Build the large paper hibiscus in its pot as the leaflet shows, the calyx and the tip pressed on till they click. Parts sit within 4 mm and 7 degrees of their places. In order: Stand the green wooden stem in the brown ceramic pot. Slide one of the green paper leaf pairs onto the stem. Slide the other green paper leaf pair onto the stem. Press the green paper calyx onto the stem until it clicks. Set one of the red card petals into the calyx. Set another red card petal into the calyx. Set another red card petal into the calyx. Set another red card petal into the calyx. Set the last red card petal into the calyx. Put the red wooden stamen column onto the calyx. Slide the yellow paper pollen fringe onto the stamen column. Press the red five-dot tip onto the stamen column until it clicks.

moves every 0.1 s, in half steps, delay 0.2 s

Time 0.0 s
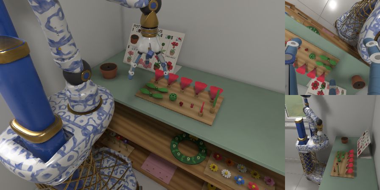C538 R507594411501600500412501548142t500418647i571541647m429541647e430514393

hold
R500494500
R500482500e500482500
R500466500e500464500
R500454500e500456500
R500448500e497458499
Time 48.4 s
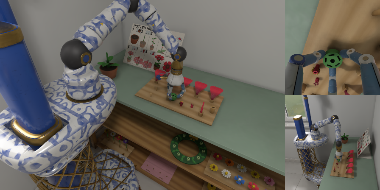C538 R545658453500600499557501582039t500473646i524513646m476514646e487540467

R500476500e488488502
R500472500e487486500
R500472500e489484498
R499484498e493490498
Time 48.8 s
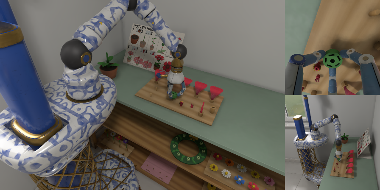C538 R545654453500600499557500582038t500474646i524513646m476514646e485537467

Re498498501
R500500500
hold
R496498501
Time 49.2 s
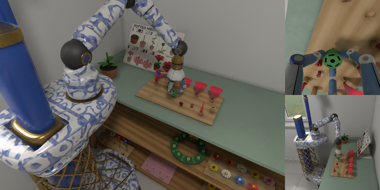C538 R545651452500600499557501582038t500474646i524513646m476514646e484536466

R483492511500496500500
R466484523500494500500
R446476537500492500500
R430470547500488500500e434462512
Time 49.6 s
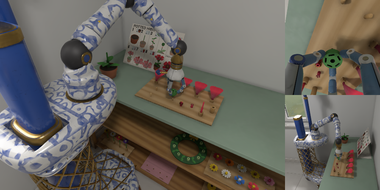C538 R542650454500600499556501583038t500474646i524513646m476514646e480533467

R420466555500486500500i488494495m512492495e423460511
R415464559501486502500t500511496i486493495m513491495e419460505
R413464560501486502500t500513495i485492493m515490493e416462499
R412464561501484502500i485491493m516490493e415464495
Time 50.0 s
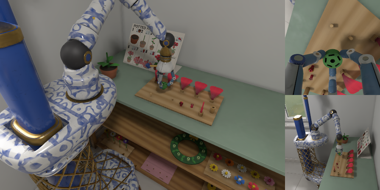C538 R526643465501600500548500588038t500474646i523514646m476514646e464524469

R412464561501484502500e419466489
R413464558501484502500e422470484
R413464558501486502500
R412462561500486500500
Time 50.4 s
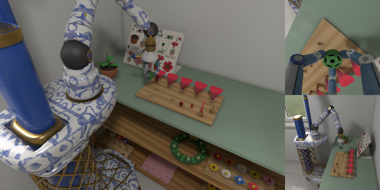C538 R507635479501600501537499593038t500474646i523513646m476514646e445516466

R414462562500484500500
R413464560501484502500e437486479
R413464560501486502500
R413464560500486500500
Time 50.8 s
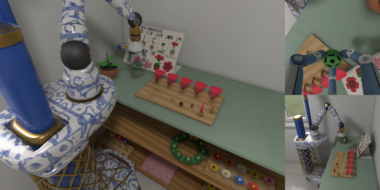C538 R487626492501600501526499596038t500474646i523513646m476514646e429511461

R413464560501486502500
R413464560501484502500e455500483
R413464560500484500500
R415464559500486500500
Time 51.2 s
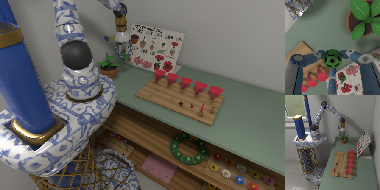C538 R470619504501600501517498599038t500474646i523513646m476514646e421510457

R422466555501486502500
R433470548501488502500
R447478537501492502500e479508501
R466486523501494502500e484508502
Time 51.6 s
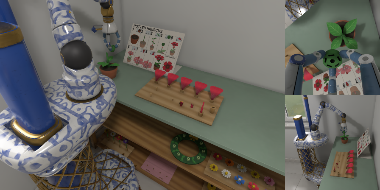C538 R449610518501600501504499600038t500474646i523513646m476514646e411511454

R483494513t500511496i488493495m514492494
Rt500509497i491494497m512494496
hold
hold
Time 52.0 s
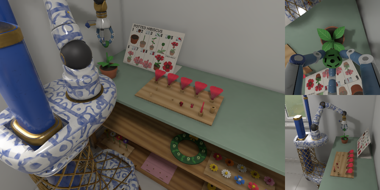C538 R442608523501600501501499600038t500474646i523513646m476514646e409512455

R502514499502498499500t500514495i484491493m517490493
R499528498t500516493i480489490m520487490
R499534498501500497500t500517493
R502532499501500497500i480489490
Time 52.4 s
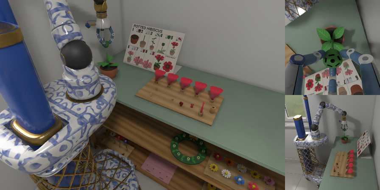C538 R442609523500600502500498600038t500474646i524513646m476514646e409513455

R500524500
R500516500
R501514497
R502514499
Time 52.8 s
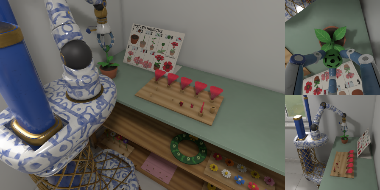C538 R442616523502600502500498600037t500474646i523513646m476514646e408515457

R500514500
R500514500
R500516500
R500518500
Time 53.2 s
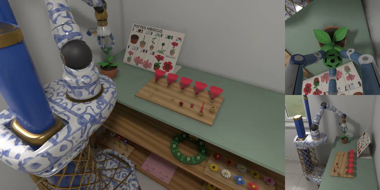C538 R442620522502600503500497600038t500474646i523513646m476514646e408516459

R500524500t500518492i478488489m523485488
R500528500t500521491i475485487m526485486
R500528500t500522490i473484485m529483484
hold
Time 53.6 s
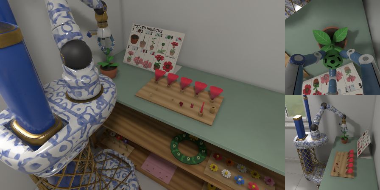C538 R443621522502600503500497600037t500475645i522514645m476514646e409516460

hold
R497514499
R497504499t500516493i480487490m522487489
R500504500t500506498i492495497m508495497
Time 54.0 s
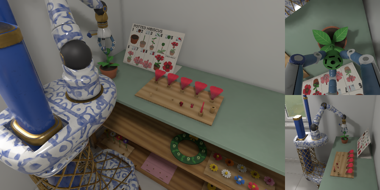C538 R443621522502600503500497600037t500475645i522514645m476515646e409516459

R500504500t500500499i499500500m500500501
Rt500499500i500501500m499501500
Rt500499500i501501500m499501500
Rt500498500i501501500m499501499
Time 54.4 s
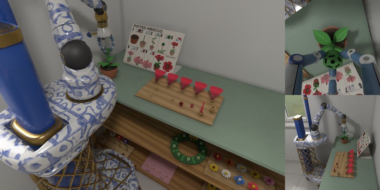C538 R442621522502600503500497600041t500473645i524515645m474516646e409516459

Rt500496500i503502500m497501500
Rm497501500
Rt500497500m498501500
Rt500497501i503501501
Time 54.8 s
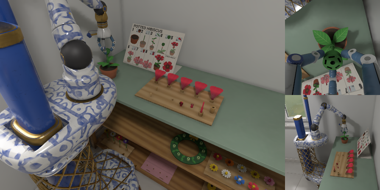C538 R442621522502600503500497600045t500470645i525516645m472517646e409516459

R500498500t500497501
R500492500i503500501m499500501e493502498
R500482500t500498500
R500472500t500499500
R500466500
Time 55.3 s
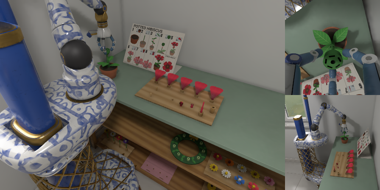C538 R442620522502600503500497600052t500467646i529517646m470518646e408516458

R502468499
R500474500
R500486500
hold
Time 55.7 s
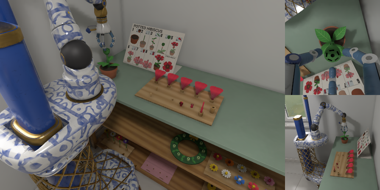C538 R443613522502600503500497600053t500466646i530517647m470517647e409513456

hold
hold
R519496495502502499500t500497500i503502500m498501500
R543492488504508499500t500491500i508505500m493504500
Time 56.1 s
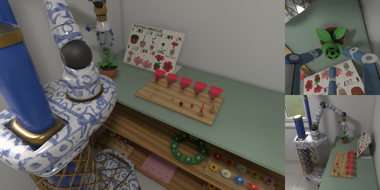C538 R442612522502600503500497600053t500466646i530517647m470517647e409513455

R568494483504514499500t500486500i512507500m488507500
R586502479505516496500t500485500i513508500m486508500e524496508
R595520475507518495500e527502516
R599536474509518497500e537506525
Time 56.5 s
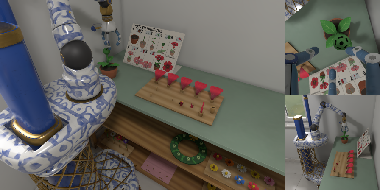C538 R457611519504600506509494599078t500453646i540523647m460523647e414511456

R600544476509518497500
R600546476508520497500
R597546475508520497500i501500500
R599544474509520497500
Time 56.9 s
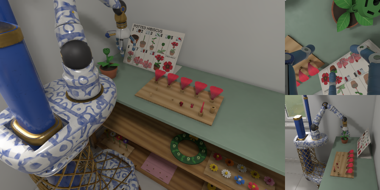C538 R476619515506599511521488597089t500448646i545526647m454526647e421512460

R599544474509518497500e566520529
R600546476510518498500e570526527
R600546476510520498500e577526523
R598544476510518498500e579528518
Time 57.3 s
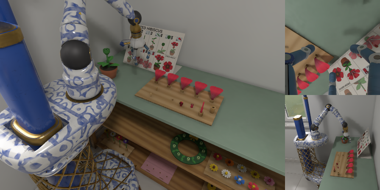C538 R498630509509598515535482592089t500448646i545526647m454526647e435516467

R590540477510516498500e576528515
R580534481510516498500e567526509
R559526487508512499500
R540518492506506498500
